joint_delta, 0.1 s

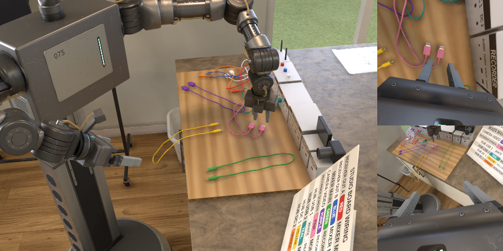R joints -50 130 43 129 -14 18 89, 433 -143 357, 4 75 -66, 100 -6 0, 110. L joints 91 52 -118 93 -74 -9 57, 475 487 91, -6 23 -97, 96 27 1, 36. Torso joints 912. Base. Camera 1078 -602 1028, -52 59 -62, 77 63 -6

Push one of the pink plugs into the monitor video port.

L480504495474520496477500 B500500500
